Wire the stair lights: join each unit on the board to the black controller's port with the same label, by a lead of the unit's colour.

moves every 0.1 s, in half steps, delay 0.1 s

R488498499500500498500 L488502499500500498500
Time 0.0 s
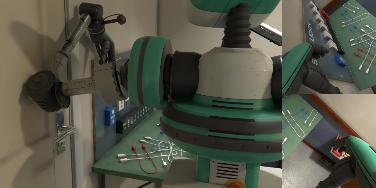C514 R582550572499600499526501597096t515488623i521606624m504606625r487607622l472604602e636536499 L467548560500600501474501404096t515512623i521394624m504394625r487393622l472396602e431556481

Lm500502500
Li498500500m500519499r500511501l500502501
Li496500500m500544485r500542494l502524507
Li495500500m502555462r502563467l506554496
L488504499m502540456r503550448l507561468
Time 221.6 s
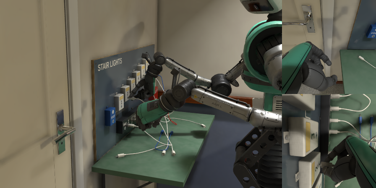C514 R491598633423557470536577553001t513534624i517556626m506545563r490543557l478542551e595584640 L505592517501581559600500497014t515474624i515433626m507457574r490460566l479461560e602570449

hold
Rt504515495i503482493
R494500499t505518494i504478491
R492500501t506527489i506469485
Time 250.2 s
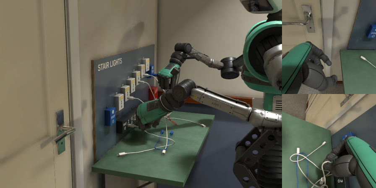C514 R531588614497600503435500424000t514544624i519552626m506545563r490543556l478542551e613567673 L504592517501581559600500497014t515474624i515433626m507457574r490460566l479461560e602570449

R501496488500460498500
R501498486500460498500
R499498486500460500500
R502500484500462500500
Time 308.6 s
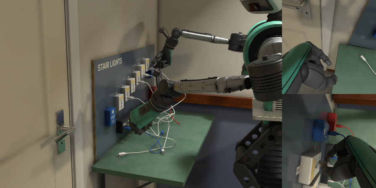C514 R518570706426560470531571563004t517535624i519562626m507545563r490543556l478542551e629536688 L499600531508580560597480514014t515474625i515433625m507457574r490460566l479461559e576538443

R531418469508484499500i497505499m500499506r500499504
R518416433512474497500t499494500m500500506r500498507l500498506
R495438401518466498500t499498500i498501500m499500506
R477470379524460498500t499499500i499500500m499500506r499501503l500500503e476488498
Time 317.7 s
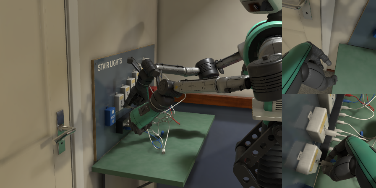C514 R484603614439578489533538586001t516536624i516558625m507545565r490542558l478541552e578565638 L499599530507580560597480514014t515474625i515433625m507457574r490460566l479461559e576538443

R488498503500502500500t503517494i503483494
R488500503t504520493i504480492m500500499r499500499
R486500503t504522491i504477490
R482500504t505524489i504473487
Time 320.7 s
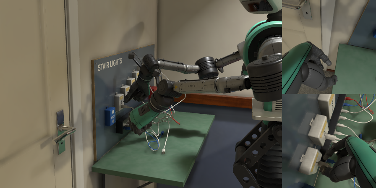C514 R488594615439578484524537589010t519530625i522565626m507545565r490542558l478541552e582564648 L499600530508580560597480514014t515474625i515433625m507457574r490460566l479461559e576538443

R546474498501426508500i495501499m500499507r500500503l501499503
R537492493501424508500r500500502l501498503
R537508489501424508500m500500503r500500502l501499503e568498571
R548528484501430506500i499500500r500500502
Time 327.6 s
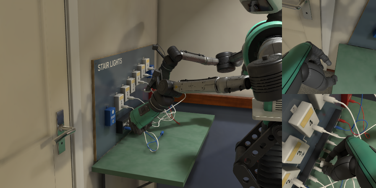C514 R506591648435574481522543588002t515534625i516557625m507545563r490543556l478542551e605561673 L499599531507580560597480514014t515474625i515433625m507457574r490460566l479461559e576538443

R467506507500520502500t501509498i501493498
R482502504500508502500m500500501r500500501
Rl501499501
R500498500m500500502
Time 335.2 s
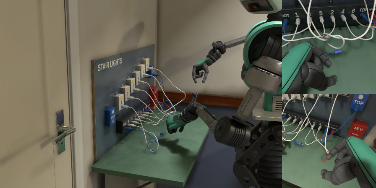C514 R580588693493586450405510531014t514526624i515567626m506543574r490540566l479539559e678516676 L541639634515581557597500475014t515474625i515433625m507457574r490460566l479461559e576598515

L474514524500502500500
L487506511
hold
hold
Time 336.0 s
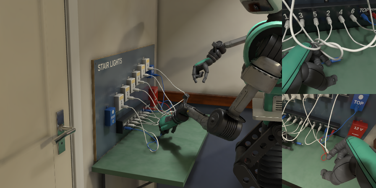C514 R580588693493586450405510531014t514526624i515567626m506543574r490540566l479539559e678516676 L532642643515581556597500474013t515473625i515433625m507457574r490460566l479461559e571594527

L469514533e470470541
L475520526500500500500e476472538
L488520519e487480529
L495516512e492486519
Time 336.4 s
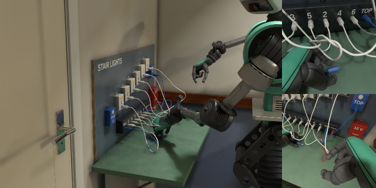C514 R580588693493586450405510531014t514526624i515567626m506543574r490540566l479539559e678516676 L527646649515581557597500475013t515473625i515434625m507457574r490460566l479461559e567588536

hold
hold
hold
L500506500t499497500i500502500
Lt499495500i500504500e494494501
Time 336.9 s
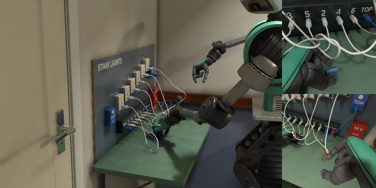C514 R580588693493586450405510531014t514526624i515567626m506543574r490540566l479539559e678516676 L527647650514581557597501475012t516473625i515434625m507457574r490460566l479461559e566587537

Li500504500
Lt498494500i500505500e490494499
Lt498494500i500505500
Lt498494499i500505500e490494499
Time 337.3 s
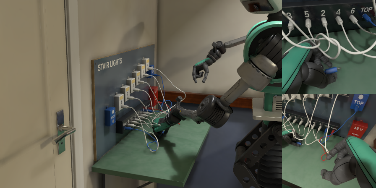C514 R580588693493586450405510531014t514526624i515567626m506543574r490540566l479539559e678516676 L527647650514581557597501475005t517468625i515439626m507457574r490460566l479461559e564586537

Lt498493499i501505500
L500508498t499495499i501504499e490492499
Lt499490497i501509497m500500498r500499498l500500499e492494499
Lt500484495i502515495m500500497r500500497l501500497
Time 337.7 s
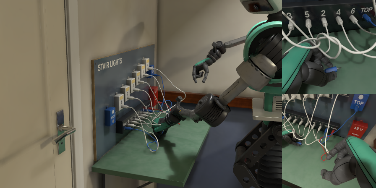C514 R580588693493586450405510531014t514526624i515567626m506543574r490540566l479539559e678516676 L526647650514581557597501475001t517465625i516441626m507457574r490460566l478461559e562584537

Lt500483494i503516494m500500497
Lm500500497r500500497l501499497
L504506496m500500497r500500497
L511502489m500500497r500500497l500500498e495500485
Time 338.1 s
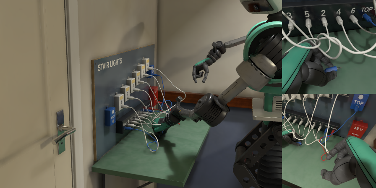C514 R580588693493586450405510531014t514526624i515567626m506543574r490540566l479539559e678516676 L526647650514581557597501475000t518463625i517441626m507456570r490460562l479460555e562584536

L520496476i501516494m500500497r500500497l500500498e493506467
L541486454498498498500e496518437
L561474433498492496500m500500497r500500497l500499498e502528416
L566466420499484492500e510528413
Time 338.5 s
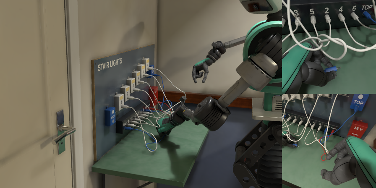C514 R580588693493586450405510531014t514526624i515567626m506543574r490540566l479539559e678516676 L534644641514581556597499477000t517463625i516441626m507456567r491460559l479460553e561588525

L562462418497478488500m500500497r499499498l500499498e518524421
L544454416498470482500e517516429
L524446414498462474500e514510437
L504442412499456468500m500499499r500498499l500499499e511504443
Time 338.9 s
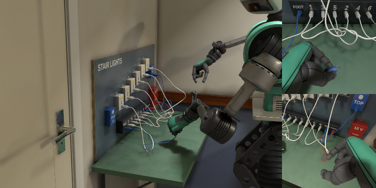C514 R580588693493586450405510531014t514526624i515567626m506543574r490540566l479539559e678516676 L543635623511580558599487499000t516463625i516441626m507456564r490459557l478459551e564592509

L490440411501454466500e511502447
L476442413505454466500e511500451
L466448416509452467500e511498453
L455454419511450469500e510498459
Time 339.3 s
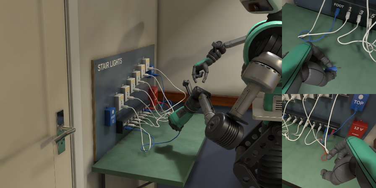C514 R580588693493586450405510531014t514526624i515567626m506543574r490540566l479539559e678516676 L538623606509576565588463530000t516463625i516441626m507455563r490458556l478458551e566592498

L447458425513450469500e510498463
L436464432517450471500e509498469
L427468439518450476500e508498477
L419478446520450478500e505500488
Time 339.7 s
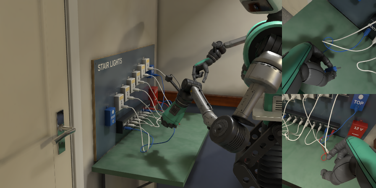C514 R580588693493586450405510531014t514526624i515567626m506543574r490540566l479539559e678516676 L525614592499566575562442553000t516463625i516441626m507455563r490458556l478458551e568591491

L412484455520450480500e502500500
L405492467520452484500e497502512
L402494477519456490500e490500523
L399502488515462493500e481498534
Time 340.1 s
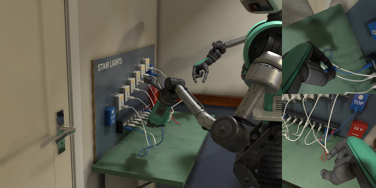C514 R580588693493586450405510531014t514526624i515567626m506543574r490540566l479539559e678516676 L507612585482557580537429560000t517463625i516441626m507455563r490458556l478458551e568591492

L400506500510468497500e472494544
L409508511506478499500e467488547
L422508517504488500500
L442506515
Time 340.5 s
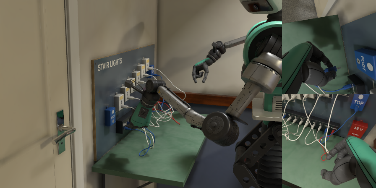C514 R580588693493586450405510531014t514526624i515567626m506543574r490540566l479539559e678516676 L484613587467552579522423560000t517463625i516441626m507455563r490458556l478458551e561589503

L463506511
L481502506
Lt500489496i502512496m500500499
Lt499493498i501508498
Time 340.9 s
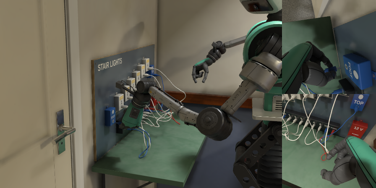C514 R580588693493586450405510531014t514526624i515567626m506543574r490540566l479539559e678516676 L479614588467552579522423560001t516464625i516441626m507455563r490458556l478458551e559588506

Lm500500501r500500501l500501501
L500498500500498498500
L492494501499498494500t500492498m500500502l501501502
L486488503497500492500
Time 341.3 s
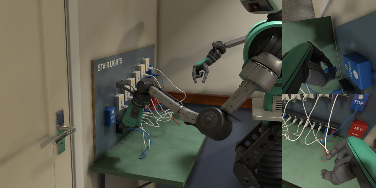C514 R580588693493586450405510531014t514526624i515567626m506543574r490540566l479539559e678516676 L479614588467553578520423560001t516464625i515440626m507455564r490458557l478459552e558587507

L485490505497500494500
L487496505
L490498503
L492500501
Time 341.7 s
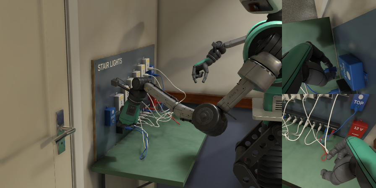C514 R580588693493586450405510531014t514526624i515567626m506543574r490540566l479539559e678516676 L476613589468555577518423562001t516464625i515440626m507455564r490458557l479459552e555585510

hold
L498500502
hold
hold
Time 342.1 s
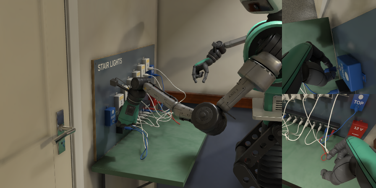C514 R580588693493586450405510531014t514526624i515567626m506543574r490540566l479539559e678516676 L475613589468555577518423562001t516464625i515440626m507455564r490458557l479459552e555585510

L498498500t502490497i502511497m500500501r500500501
L494498501500500498500t502486495i503515495
L490498503498498496500t502484495i503516494m500500499r500500499l500500499
L489498507498498496500t502482493i503519492l500499499
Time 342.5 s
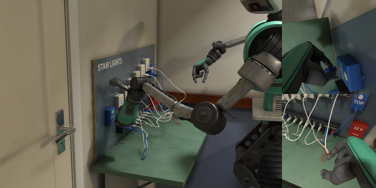C514 R580588693493586450405510531014t514526624i515567626m506543574r490540566l479539559e678516676 L475612590469556577517423562000t516463625i516441626m507455565r490458558l479459553e554584511

L489498507t502479492i503522491
L487496507t503476490i504525489m499500499r499499499
L485496509500498500500t504473488i505528487l500500499
L483498508t505471486i506530485
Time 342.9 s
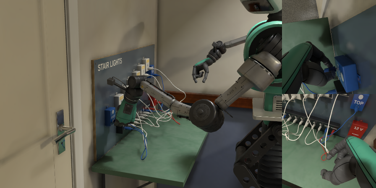C514 R580588693492586450405510531014t514526624i515567626m506543574r490540566l479539559e678516676 L473612590469557576515424563000t515462624i517441626m506455563r490457557l478458551e553583514

L483496510t505470486i505532484m500500499r500500499
hold
Lt507471486
hold
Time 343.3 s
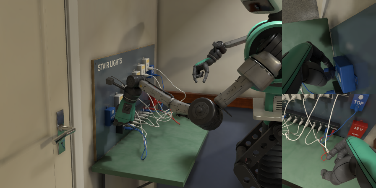C514 R581588693492586450405510531014t514526624i515567626m506543574r490540566l479539559e678516676 L472612591469557576514424563000t514461624i516440626m506455563r490457556l478458551e552582515

hold
L494500503
L500502500
L502502498
L502502498
L502502498
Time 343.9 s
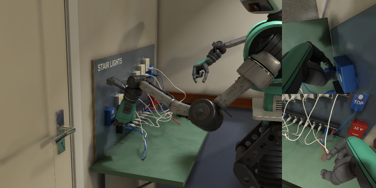C514 R580588693493586450405510531014t514526624i515567626m506543574r490540566l479539559e678516676 L473612590469556576515424563000t516462624i516441626m506455563r490457556l478458551e553583513

hold
Lt504477490i504525489
Lt503485495i502517494
Lt502489497i501512496
Lt501496499i501504499
L502498498t500499500i501500500
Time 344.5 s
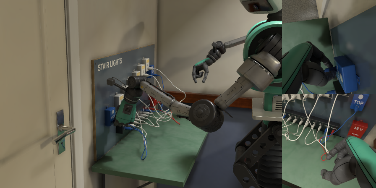C514 R580588693493586450405510531014t514526624i515567626m506543574r490540566l479539559e678516676 L473612590468556576515423563001t516464625i516441626m506455562r490457556l478458551e553583513

Lt500500499i500499500
L503494494t500501499i500498499
L510478481500502500500t500501499i500498499
L522460464496508502500t500505500i500495500m500500502r500501501l500501501e500498460
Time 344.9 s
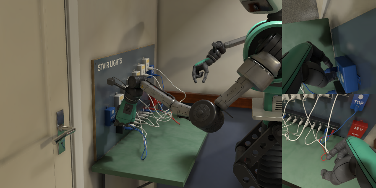C514 R580588693493586450405510531014t514526624i515567626m506543574r490540566l479539559e678516676 L474612589469556576515423563003t517465624i516439626m506455562r490457556l478458551e554583513

L546448444487528507500t499508500i499493500r500501502e503496430
L567444426479546512500t499507500i499495500m500501507r500502506l501502505
L580452423474560518500m500501504r500501504l501501504
L583462432474566522500m500501507
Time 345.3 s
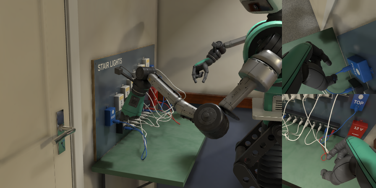C514 R580588693493586450405510531014t514526624i515567626m506543574r490540566l479539559e678516676 L486600574485564575540434564014t516473624i515432625m506456568r490459561l478460555e556583493

L580474443478564524500m500500505r500502503l501501503
L571482453482558522500m500500505r500502503
L556486463486548521500r500501503l501501503
L543490472490538517500r500500502l500500502e524472436
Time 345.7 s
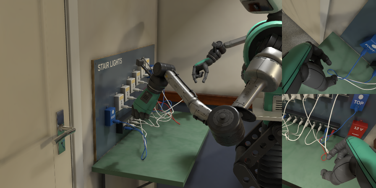C514 R580588693493586450405510531014t514526624i515567626m506543574r490540566l479539559e678516676 L501596563503573568574452548014t516474624i515432626m506457573r490461564l479462558e562578475

L526496484495522510500
L509498495500508502500r500499501
Lr500499501
L498500500
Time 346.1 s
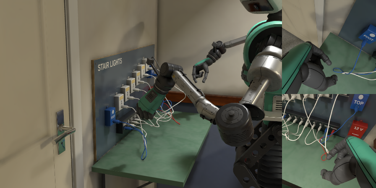C514 R580588693493586450405510531014t514526624i515567626m506543574r490540566l479539559e678516676 L505595561506575566580456542014t516474624i515432626m506457574r490460565l479461559e564576469

hold
hold
hold
hold
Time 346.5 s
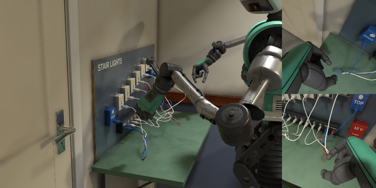C514 R580588693493586450405510531014t514526624i515567626m506543574r490540566l479539559e678516676 L505595561506574566580456542014t516474624i515432626m506457574r490460566l479461559e564576469

hold
hold
hold
hold
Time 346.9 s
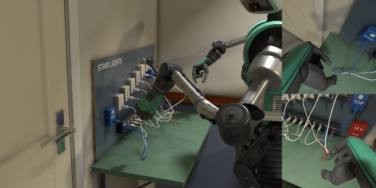C514 R580588693493586450405510531014t514526624i515567626m506543574r490540566l479539559e678516676 L505595561506575566580456542014t516474624i515432626m506457574r490460566l479461559e564576469

done
